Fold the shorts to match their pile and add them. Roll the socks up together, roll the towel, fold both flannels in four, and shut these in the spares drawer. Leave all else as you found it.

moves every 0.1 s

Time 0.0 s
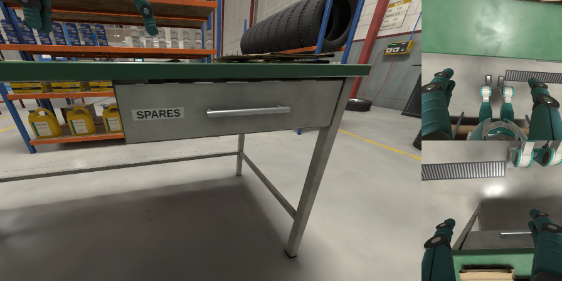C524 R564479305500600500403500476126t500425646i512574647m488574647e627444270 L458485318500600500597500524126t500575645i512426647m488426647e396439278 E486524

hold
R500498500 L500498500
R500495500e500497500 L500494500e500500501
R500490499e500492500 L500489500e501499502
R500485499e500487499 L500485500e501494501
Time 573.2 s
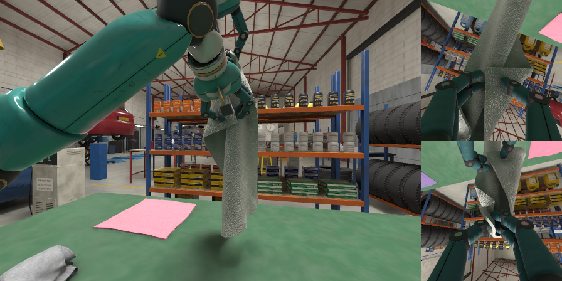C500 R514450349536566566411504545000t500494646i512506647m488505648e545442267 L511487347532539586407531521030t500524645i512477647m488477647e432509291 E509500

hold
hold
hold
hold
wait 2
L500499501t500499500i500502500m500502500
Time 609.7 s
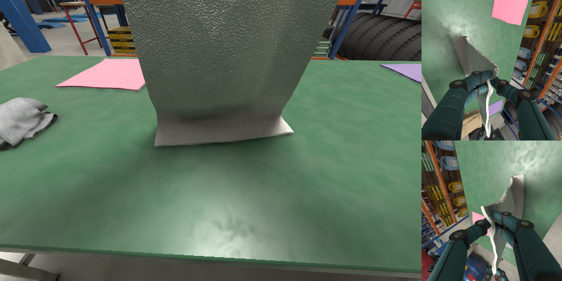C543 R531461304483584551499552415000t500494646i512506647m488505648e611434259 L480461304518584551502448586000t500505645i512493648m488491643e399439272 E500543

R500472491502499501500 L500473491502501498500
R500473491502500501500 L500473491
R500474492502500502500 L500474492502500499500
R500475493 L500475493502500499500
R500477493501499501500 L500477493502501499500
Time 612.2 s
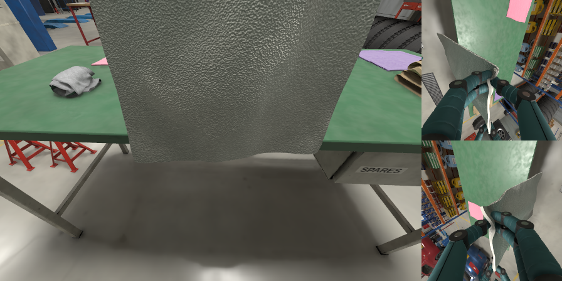C543 R531441297479580556499557418000t500494646i512506647m488505648e610424256 L480441297522581555501443582000t500505645i512493647m488491643e401428270 E500543

hold
hold
hold
hold
hold
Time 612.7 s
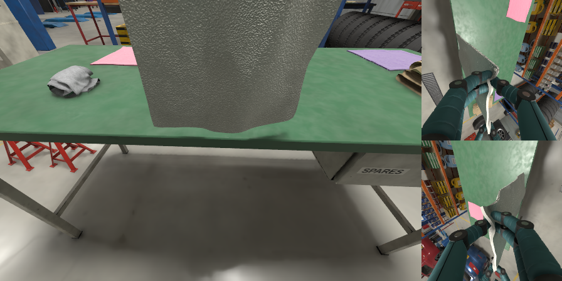C543 R531440297479580556499557418000t500494646i512506647m488505648e610424255 L480440297522581555501444583000t500505645i512493647m488491643e401428269 E500543

hold
hold
hold
hold
hold
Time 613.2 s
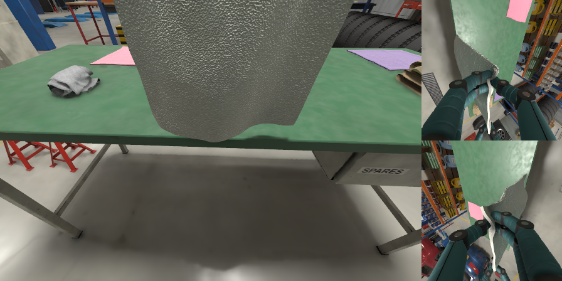C543 R531441297479581555499556417000t500494646i512506647m488505648e610424255 L480441298522581555501444583000t500505645i512493647m488491643e401428269 E500543

hold
hold
hold
hold
L500500500
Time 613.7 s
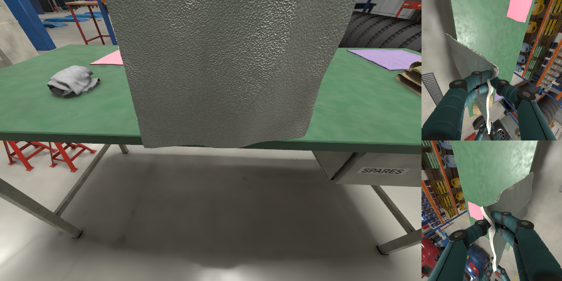C543 R531441297479581555499556417000t500494646i512506647m488505648e610424255 L480441298522581555501444583000t500505645i512493647m488491643e401428269 E500543

hold
hold
hold
hold
hold
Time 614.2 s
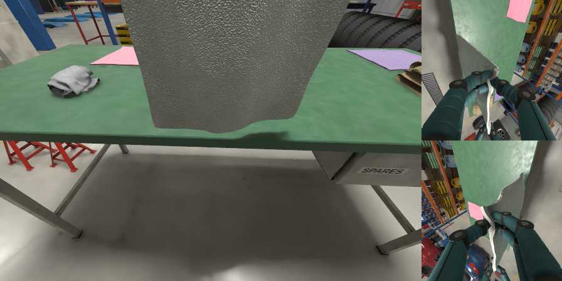C543 R531441297479581555499556417000t500494646i512506647m488505648e610424255 L480441298522581555501444583000t500505645i512493647m488491643e401428269 E500543

hold
hold
hold
hold
hold
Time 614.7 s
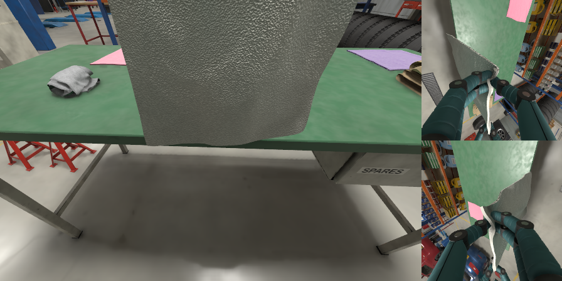C543 R531441297479581555499556417000t500494646i512506647m488505648e610424255 L480441298522581555501444583000t500505645i512493647m488491643e401428269 E500543

hold
hold
hold
hold
hold
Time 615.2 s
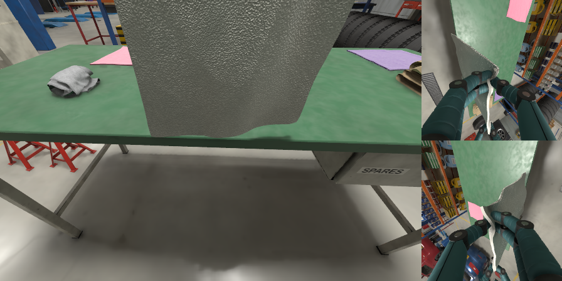C543 R531441297479581555499556417000t500494646i512506647m488505648e610424255 L480441298522581555501444583000t500505645i512493647m488491643e401428269 E500543

hold
hold
hold
hold
hold
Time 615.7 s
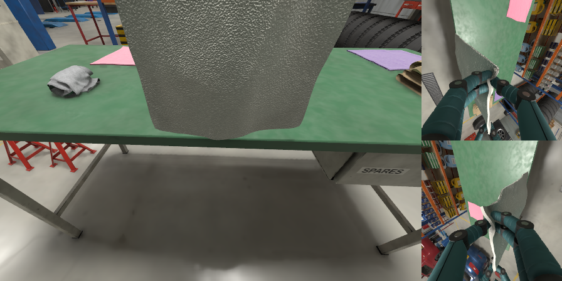C543 R531441297479581555499556417000t500494646i512506647m488505648e610424255 L480441298522581555501444583000t500505645i512493647m488491643e401428269 E500543

hold
hold
hold
hold
hold
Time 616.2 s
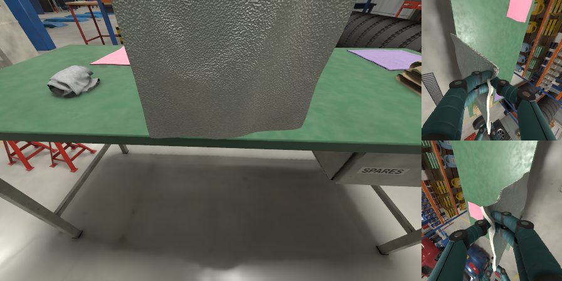C543 R531441297479581555499556417000t500494646i512506647m488505648e610424255 L480441298522581555501444583000t500505645i512493647m488491643e401428269 E500543

hold
hold
hold
hold
hold
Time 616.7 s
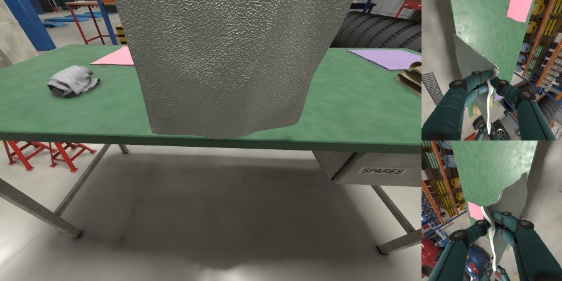C543 R531441297479581555499556417000t500494646i512506647m488505648e610424255 L480441298522581555501444583000t500505645i512493647m488491643e401428269 E500543

hold
hold
hold
hold
hold
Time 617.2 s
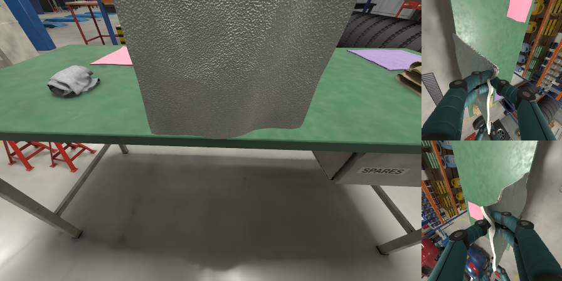C543 R531441297479581555499556417000t500494646i512506647m488505648e610424255 L480441298522581555501444583000t500505645i512493647m488491643e401428269 E500543

hold
hold
hold
hold
hold
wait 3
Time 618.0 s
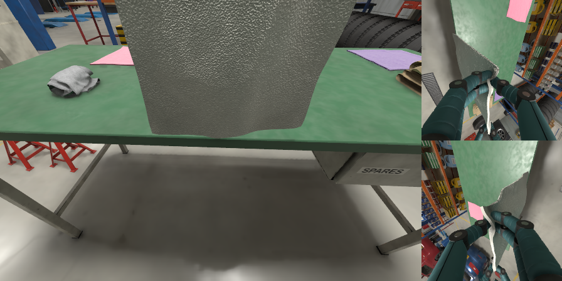C543 R531441297479581555499556417000t500494646i512506647m488505648e610424255 L480441298522581555501444583000t500505645i512493647m488491643e401428269 E500543

hold
hold
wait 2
R500500494501500500500 L500500494501500500500
R500501488502499500500 L500500487502500499500
R501500485502499501500 L500500484503500499500
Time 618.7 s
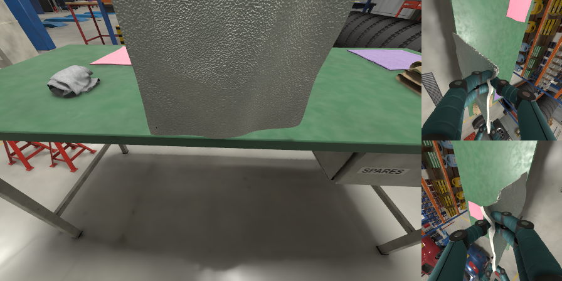C543 R531441294479579557499558419000t500494646i512506647m488505648e611424254 L480441294523579556501442581000t500505645i512493647m488491643e400428268 E500543

R501500484502499501500 L500501484
R500501485503499501500 L500501485502501499500
R500501486503499501500 L500501486503501499500
R500501488503499501500 L499501488503500499500
R500502490 L500501490503500499500
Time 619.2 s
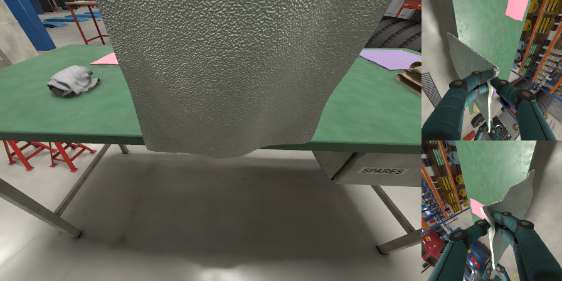C543 R531441286476576561499563422000t500494646i512506647m488505648e614424250 L480441287524576560500438578000t500505645i512493647m488491643e399426266 E500543

R500502493502500500500 L501502493
R500503496 L500503496501500500500
R500506499499500500500 L500506498500500500500
R500509500498500500500 L500509500498500501500
R500513500497500499500 L500513501497500501500
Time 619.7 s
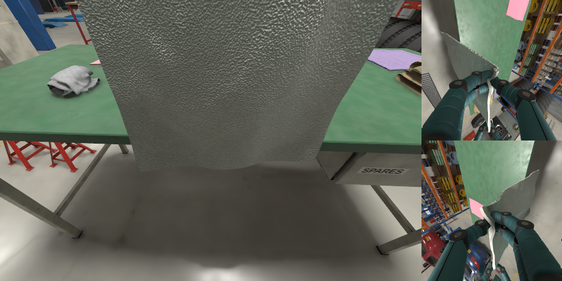C543 R531445285477576561499562422000t500494646i512506647m488505648e615424249 L480445285524576560500438578000t500505645i512493647m488491643e398427266 E500543

R500516500497500499500 L500516501497500501500
R500518500497500499500 L500519500497499501500
R500519500497501499500 L500519500497499500500
R500519501497501500500 L500519500497500500500
R500518501497500500500 L500519500497500501500
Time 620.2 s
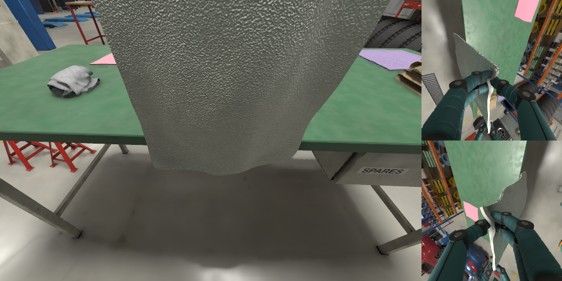C543 R531455285478580556499558418000t500494646i512506647m488505648e615427251 L480455285523580556500442582000t500505645i512493647m488491643e397431268 E500543

R500517500496500499500 L501517500496499501500
R500516500496500499500 L501516501496499501500
R500516502496501499500 L500515502496500501500
R500516503496501499500e499503503 L499515502496500501500
R500515503496500499500 L500515503496500501500
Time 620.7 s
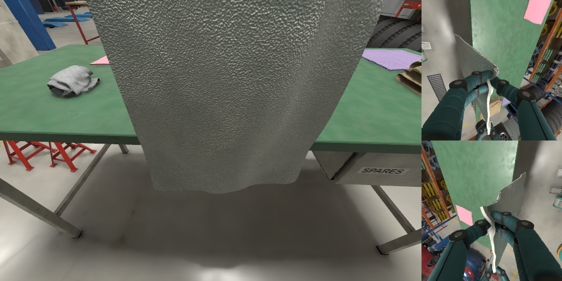C543 R531464286480584550500551414000t500494646i512506647m488505648e615430253 L480464286520584550501449586000t500505645i512493648m488491643e398436270 E500543

R500514503496500499500 L500515504496499501500
R500515504496500499500 L500515505496499501500
R500515505496500499500 L500515505496500500500
R500515506496501499500 L500515505496500500500
R500514506496501500500 L500514505496499501500
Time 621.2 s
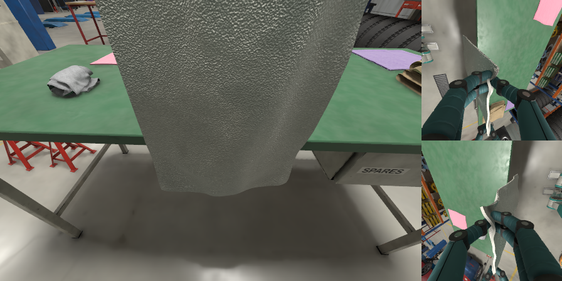C543 R531473288482588544500544410000t500494646i512506647m488505648e614434256 L480473289519588543501456590000t500505645i512493648m488491643e398441272 E500543

R500514506496500500500 L500514506496499501500
R500514506496500499500 L500513507496500501500
R499513507497501499500 L500514507496500501500
R499513507497501499500 L500513507497500501500
R500512507497500499500 L500512507497500500500
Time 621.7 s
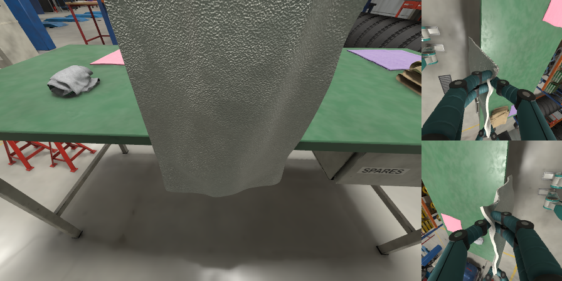C543 R531480292484591538500538408000t500494646i512506647m488505648e613438259 L480480292517591537501462593000t500505645i512493648m488491643e398446274 E500543

R501512507497500499500 L500512507497499500500
R500512507497500500500 L500512507497499501500
R500511507497500500500 L500511507497500501500
R500510507497501499500 L500510507497500500500
R500510506497501499500 L500510506497500500500
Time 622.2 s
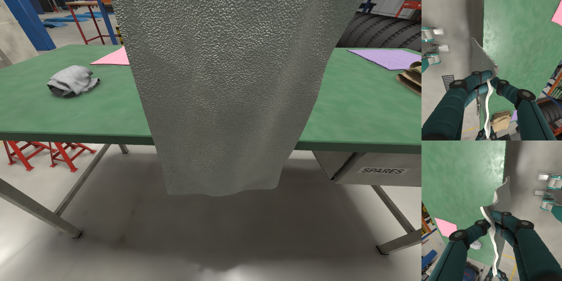C543 R531486296485594532499532405000t500494646i512506647m488505648e612442262 L480486296516594532500468595000t500505645i512493648m488491643e398450275 E500543

R500509506497500499500 L500509506498500501500
R500507506 L500508506498499501500
R500505503499500500500 L500505503
hold
hold
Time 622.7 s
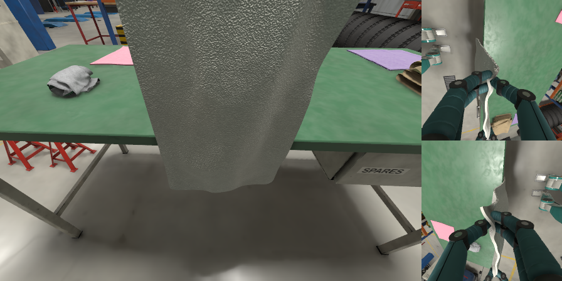C543 R531489298485594530500530405000t500494646i512506647m488505648e611444263 L480489298515594529500470595000t500505645i512493648m488491643e399452275 E500543

hold
hold
hold
hold
hold
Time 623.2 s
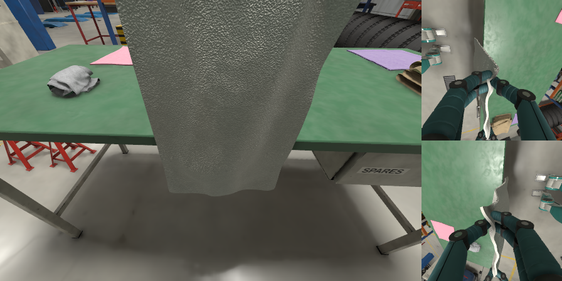C543 R531489297485594530500530405000t500494646i512506647m488505648e611444263 L480489298515594529500470595000t500505645i512493648m488491643e399452275 E500543

hold
hold
hold
hold
B501500500
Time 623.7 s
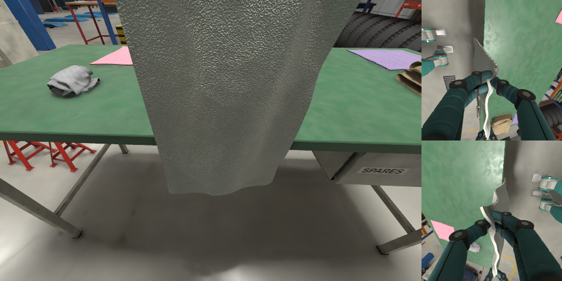C543 R531489297485594530500530405000t500494646i512506647m488505648e611444263 L480489298515594530500470595000t500505645i512493648m488491643e399452275 E500543

B508500500
B520500500
B534500501
B546500501
B554500501
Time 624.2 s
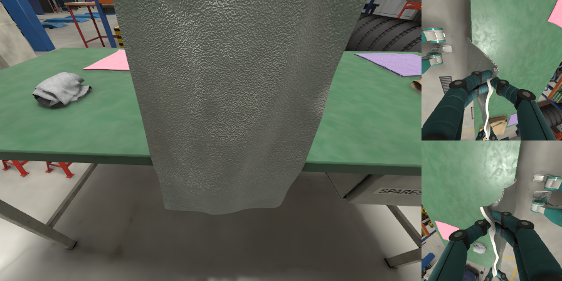C543 R531489297485594530499530405000t500494646i512506647m488505648e611444260 L480489298515594530500470595000t500505645i512493648m488491643e399452272 E500543

B558500501
B559500501
B556500501
B549501501
B539501501
